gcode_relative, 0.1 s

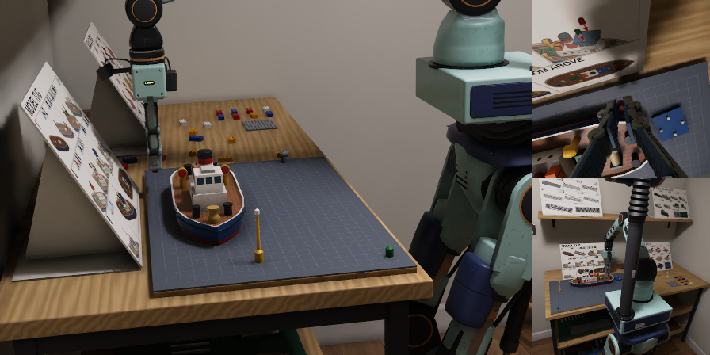R 629 -37 897, 0 0 -100, -1 -100 0, 11. Base. Camera 646 1596 1321, -13 -95 -28, -99 15 -4

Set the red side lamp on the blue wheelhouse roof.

G91 G1 X-14.7 Y-9.3 Z4.8 A-0.4 B0.0 C0.0 S0.0
